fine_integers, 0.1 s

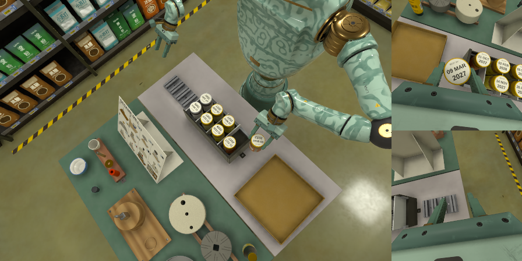R 410 -366 217, 64 0 -77, 1 -100 0, 50. L 389 267 217, 62 5 -78, 9 -100 0, 55. Base. Camera 656 395 1173, -11 -33 -94, -76 64 -13
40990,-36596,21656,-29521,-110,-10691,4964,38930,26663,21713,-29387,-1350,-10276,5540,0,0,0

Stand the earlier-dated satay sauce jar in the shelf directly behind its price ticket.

40993,-36649,21660,-29518,-111,-10698,4964,39077,24640,21872,-29941,938,-10527,4749,10,1,-4
